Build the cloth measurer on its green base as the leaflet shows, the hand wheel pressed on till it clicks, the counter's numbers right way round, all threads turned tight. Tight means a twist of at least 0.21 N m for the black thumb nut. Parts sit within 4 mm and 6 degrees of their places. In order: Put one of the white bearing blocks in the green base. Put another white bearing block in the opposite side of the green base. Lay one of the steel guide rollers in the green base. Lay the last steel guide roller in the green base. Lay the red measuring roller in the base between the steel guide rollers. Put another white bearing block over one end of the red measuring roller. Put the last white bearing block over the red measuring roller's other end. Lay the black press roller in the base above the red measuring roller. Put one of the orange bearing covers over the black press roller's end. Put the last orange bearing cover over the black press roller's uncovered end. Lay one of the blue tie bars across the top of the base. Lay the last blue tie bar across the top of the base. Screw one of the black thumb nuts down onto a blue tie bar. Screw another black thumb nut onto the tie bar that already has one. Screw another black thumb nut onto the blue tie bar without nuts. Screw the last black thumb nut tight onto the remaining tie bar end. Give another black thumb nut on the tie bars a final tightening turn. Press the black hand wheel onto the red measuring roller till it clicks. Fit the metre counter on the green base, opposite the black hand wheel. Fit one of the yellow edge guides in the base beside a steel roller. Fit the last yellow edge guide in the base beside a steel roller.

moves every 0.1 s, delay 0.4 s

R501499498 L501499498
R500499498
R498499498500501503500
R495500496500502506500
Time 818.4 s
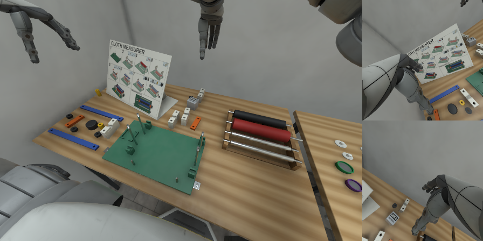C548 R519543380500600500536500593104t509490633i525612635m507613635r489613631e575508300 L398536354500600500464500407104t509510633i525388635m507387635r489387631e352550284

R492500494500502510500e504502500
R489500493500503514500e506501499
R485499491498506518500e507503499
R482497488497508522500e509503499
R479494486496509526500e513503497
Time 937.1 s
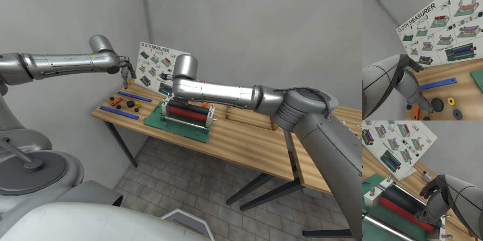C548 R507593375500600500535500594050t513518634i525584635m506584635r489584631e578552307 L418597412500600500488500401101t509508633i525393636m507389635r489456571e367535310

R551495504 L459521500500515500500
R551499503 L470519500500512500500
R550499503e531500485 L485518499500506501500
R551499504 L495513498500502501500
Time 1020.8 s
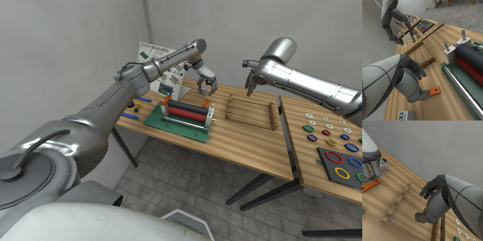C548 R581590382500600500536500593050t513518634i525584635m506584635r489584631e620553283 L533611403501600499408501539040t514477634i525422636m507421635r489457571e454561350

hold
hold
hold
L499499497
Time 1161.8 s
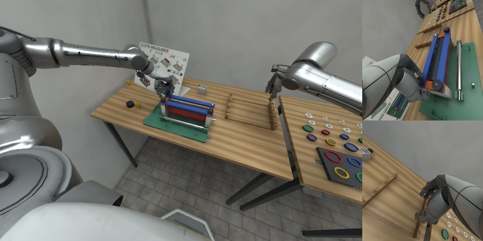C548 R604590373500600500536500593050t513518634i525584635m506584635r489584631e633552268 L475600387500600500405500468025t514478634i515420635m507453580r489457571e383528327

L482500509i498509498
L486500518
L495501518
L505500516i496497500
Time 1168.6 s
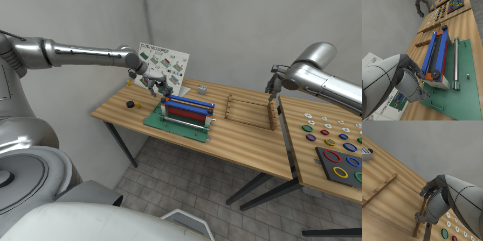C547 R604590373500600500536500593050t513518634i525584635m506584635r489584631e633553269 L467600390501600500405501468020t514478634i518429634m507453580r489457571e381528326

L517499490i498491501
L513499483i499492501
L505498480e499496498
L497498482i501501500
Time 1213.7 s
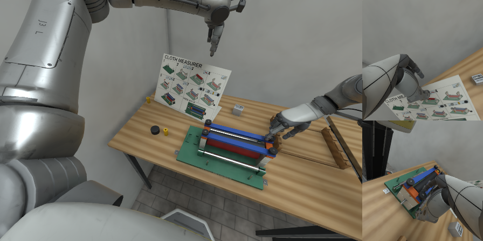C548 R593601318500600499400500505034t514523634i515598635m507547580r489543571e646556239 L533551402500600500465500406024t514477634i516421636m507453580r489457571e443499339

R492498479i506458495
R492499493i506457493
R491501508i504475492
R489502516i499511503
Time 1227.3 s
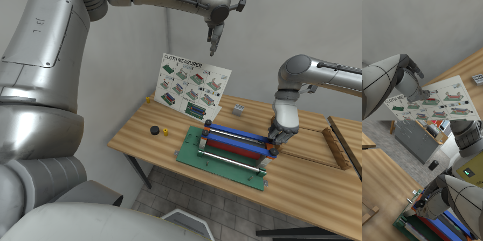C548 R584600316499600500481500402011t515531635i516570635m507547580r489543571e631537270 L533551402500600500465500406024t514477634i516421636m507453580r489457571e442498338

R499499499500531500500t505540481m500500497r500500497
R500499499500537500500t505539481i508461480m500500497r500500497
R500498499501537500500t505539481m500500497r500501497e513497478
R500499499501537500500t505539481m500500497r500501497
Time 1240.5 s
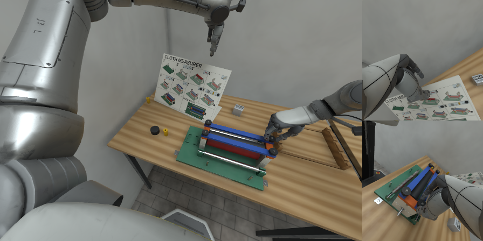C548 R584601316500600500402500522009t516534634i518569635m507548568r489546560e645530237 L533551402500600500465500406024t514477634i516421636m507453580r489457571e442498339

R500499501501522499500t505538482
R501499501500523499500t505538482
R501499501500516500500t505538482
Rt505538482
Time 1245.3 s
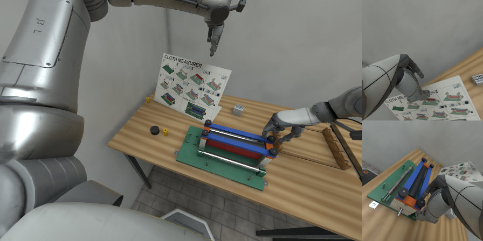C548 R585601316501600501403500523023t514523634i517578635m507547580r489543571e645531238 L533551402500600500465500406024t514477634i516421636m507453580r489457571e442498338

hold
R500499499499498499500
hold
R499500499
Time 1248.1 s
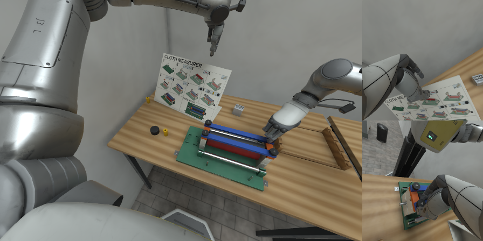C548 R584601316501600500412501452008t516533634i517568635m507547576r489543568e640537253 L533551402500600500465500406024t514477634i516421636m507453580r489457571e442498338

R499499499500505500500t505539481m500500497r500501497
R499499499t505539481m500500497r500501498
Rt505539481m500501497
Rt505539481r500502499
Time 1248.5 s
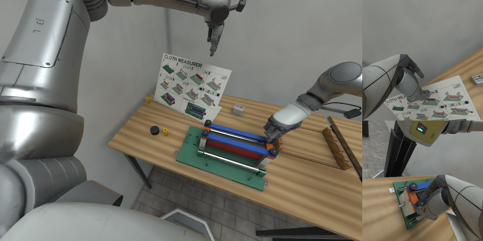C548 R584601316501600500404500472008t516533634i518568635m507547572r489544564e642535249 L533551402500600500465500406024t514477634i516421636m507453580r489457571e442498338

R499499499501509500500t505539481
R499499499500518500500t505539481
R499499498500523500500t505539481
R499499499500523500500t505539481
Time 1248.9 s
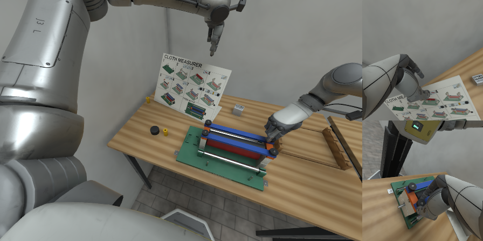C548 R584601316500600499403500474009t516533634i518568635m507548568r489545561e642535248 L533551402500600500465500406024t514477634i516421636m507453580r489457571e442498338

R499499499500516500500t505539481e502494490
Rt505539481
R499499499t505539481
Rt505539481
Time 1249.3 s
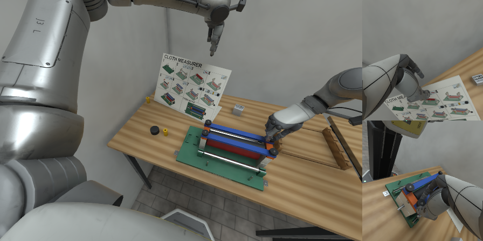C548 R584601316500600499400500499009t516533634i518568635m507548568r489547560e644533241 L533551402500600500465500406024t514477634i516421636m507453580r489457571e442498338

Rt506539481
Rt506539481
Rt506539481
Rt506539481
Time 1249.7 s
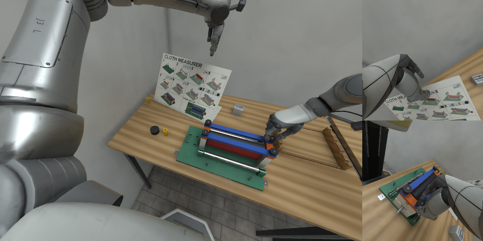C548 R584601316500600499400500508009t516533634i518568635m507548568r489547560e644532240 L533551402500600500465500406024t514477634i516421636m507453580r489457571e442498338

Rt506539481
Rt506539481
Rt506539481
Rt506539481
Rt506539481
Rt506539481
Rt506539481
Rt506539481
Rt506539481
Rt506539481
Rt506539481
Rt506539481
Rt506539481
Rt506539481
Rt506539481
Rt506539481
Rt507539481
R499499499501506500500t507539481
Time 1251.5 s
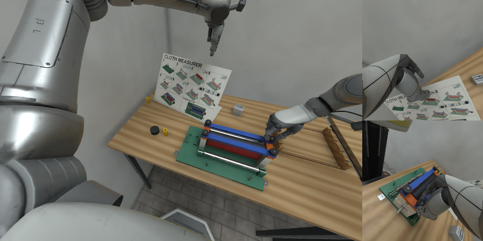C548 R584601316500600499400500508009t516533634i518568635m507548568r489547560e644532240 L533550402500600500465500406024t514477634i516421636m507453580r489457571e442498338

R499499499501515499500t507539481
R499499498500521499500t507540480
R499499499500524500500t507540480
R499499499500520500500t507540480
R499499499501511500500t507540480
Rt507540480
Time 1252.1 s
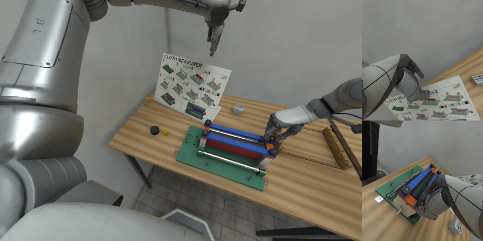C548 R584601316501600499403501525009t516533634i518568635m507548568r489547560e645530236 L533550402500600500465500406024t514477634i516421636m507453580r489457571e442498338

Rt507540480
Rt507540480i506460479
hold
hold
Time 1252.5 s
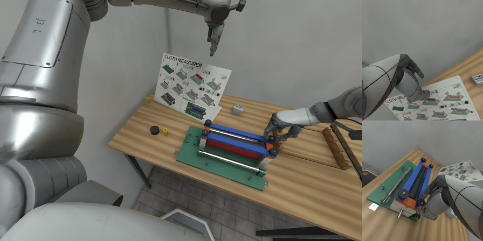C548 R584601316500600500409500542009t516533634i518568635m507548568r489547560e646529232 L533550402500600500465500406024t514477634i516421636m507453580r489457571e442498338

hold
hold
hold
hold
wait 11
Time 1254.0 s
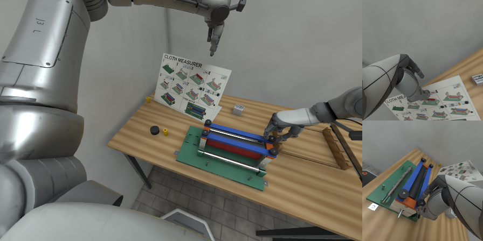C548 R584601316500600500409500542009t516533634i518568635m507548568r489547560e646529232 L533550402500600500465500406024t514477634i516421636m507453580r489457571e442498338

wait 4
R500499499500511499500
R500499499500521499500
R500499499500525500500e500493490
R500499499500523500500
R499499499500515500500
R500499500
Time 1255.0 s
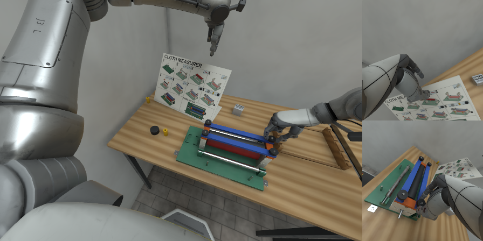C548 R584601316501600499416501554009t516533634i519568635m507548568r489547560e646528229 L533550402500600500465500406024t514477634i516421636m507453580r489457571e442498338

hold
hold
hold
Rt509538481i506461480
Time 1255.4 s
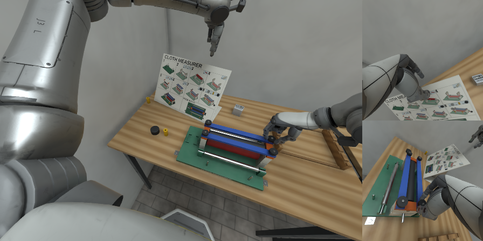C547 R584601316500600499429501571007t516535633i518568635m507548568r489547560e646527227 L533551402500600500465500406024t514477634i516421636m507453580r489457571e442498339

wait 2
Rt509538481
Rt509538481
Rt509538481
Rt509538481
Rt510538481
Rt510538481
Rt510538481i507461480
Rt510538481
Rt510538481
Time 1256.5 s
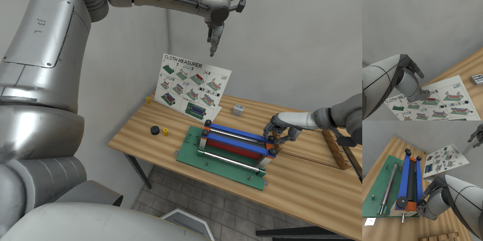C547 R584601316499600499429501571007t516535633i517568635m507548568r489547560e646527227 L533551402500600500465500406024t514477634i516421636m507453580r489457571e443498339

Rt510538481i508462480
Rt510538481
Rt510538481
R503499503501501499500t510538481i508462481
Rt510538481
Rt510538481
Rt510538481
Rt510538481
Rt510538481
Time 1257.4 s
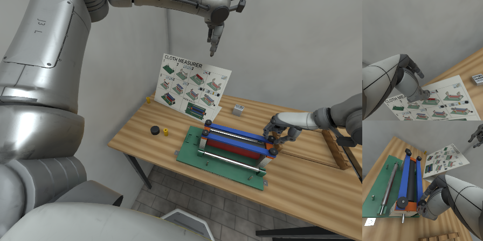C547 R584601316500600499429501571007t516535633i517568635m507548568r489547560e647527227 L533551402500600500465500406024t514477634i516421636m507453580r489457571e443498339

Rt510538481
Rt510538481
Rt510538481
Rt510538481
Rt510538481
Rt509538481
Rt509538481
Rt509538481
Rt509538481
Rt509538481
Rt509538481
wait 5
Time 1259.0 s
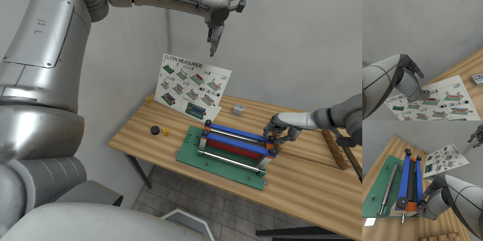C547 R584601316500600499430501571007t516535633i517568635m507548568r489547560e647527227 L533551402500600500465500406024t514477634i516421636m507453580r489457571e443498339

hold
hold
hold
hold
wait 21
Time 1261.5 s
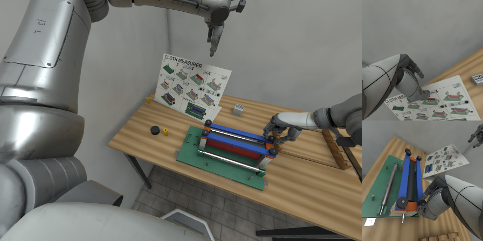C547 R584601316500600499430501571007t516535633i517568635m507548568r489547560e647527227 L533551402500600500465500406024t514477634i516421636m507453580r489457571e443498339

hold
hold
hold
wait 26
R500500500500500500500
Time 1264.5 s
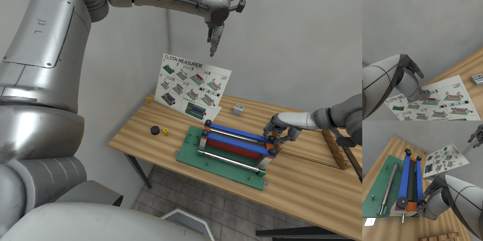C547 R584601316500600499430501571007t516535633i517568635m507548568r489547560e647527227 L533551402500600500465500406024t514477634i516421636m507453580r489457571e443498339

hold
Rt508537482i508461480
hold
R499499499500500500500
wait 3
R499499499
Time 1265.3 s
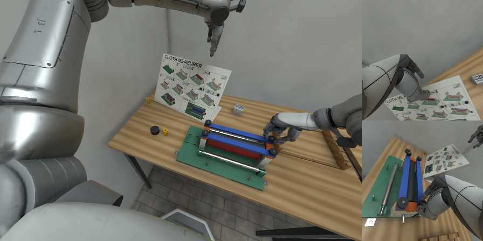C548 R583601315499600499429500571006t516535633i517567635m507548568r489547560e646527226 L533551402500600500465500406024t514477634i516421636m507453580r489457571e442498339

hold
hold
hold
Rt507535484i508463481
Rt503518494i503481493
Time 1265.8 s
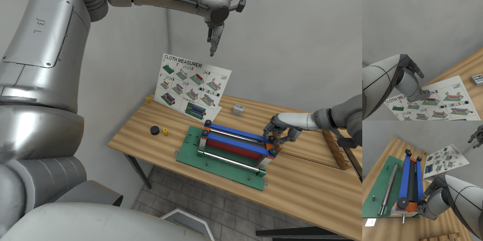C548 R583601315499600499429500571006t516535633i517567635m507548568r489547560e646527226 L533551402500600500465500406024t514477634i516421636m507453580r489457571e442498339

Rt500499500i501500500
Ri500501500
hold
Rt500500499i500500499
Rt500499500i500501500
Rt499495500i500504500m500500501r500499501
Rt498489500i500510500m500499506r500498505
Rt499491500i500512500m500498508r500499506
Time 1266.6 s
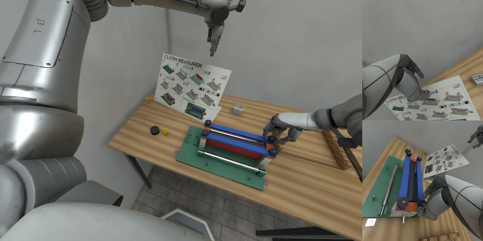C548 R583601315499600499429500571011t516533633i517570635m507548568r489547560e646527226 L533551402500600500465500406024t514477634i516421636m507453580r489457571e442498339

Rt499495501i500507501m500499508r500499506
Ri500501501m500500506r500499505
Ri500498500r500498504
R500492501500500499500i499498500m500500502r500499503
R502480503501499499500m500500501
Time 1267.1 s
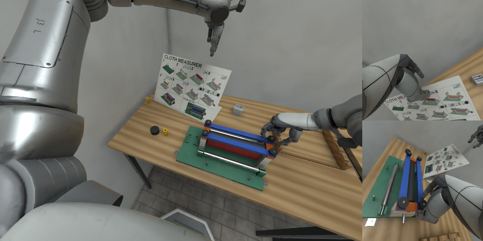C548 R583601315499600499429500571025t514523633i517581635m507547576r489545567e646527226 L533551402500600500465500406024t514477634i516421636m507453580r489457571e442498339

R502479501501494499500i500499500
R500489497500488499500
R498497496500485500500
R497499495500483500500
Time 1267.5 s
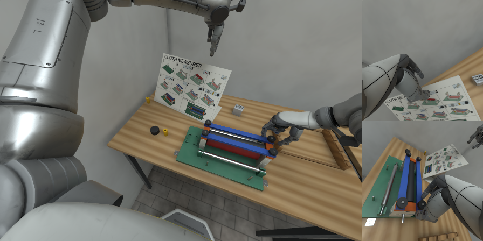C548 R584597315500600499429500570024t514523634i516579636m507547579r489543571e646526225 L533551402500600500465500406024t514477634i516421636m507453580r489457571e442498338

R497499495500482500500
R496499494499482500500
R496499494499482500500
R497498495500482500500e498503514
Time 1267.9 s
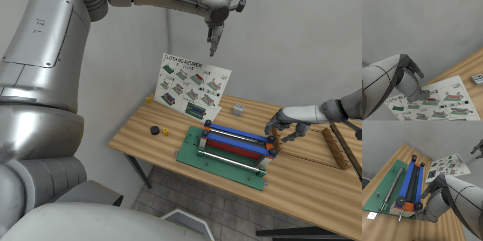C548 R584595314500600500416500554024t514523634i516579635m507547580r489543571e645525227 L533551402500600500465500406024t514477634i516421636m507453580r489457571e442498339

R497499494500482500500e498502514
R497499494500482500500
R497499495500482500500
R497499495499482499500
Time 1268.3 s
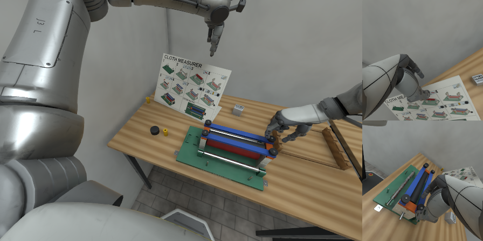C548 R583594312500600500404500529024t514523634i516579635m507547580r489543571e645526231 L533551402500600500465500406024t514477634i516421636m507453580r489457571e442498338

R497499494499482499500
R497500494500482500500
R497499494500483500500
R497499494500483500500
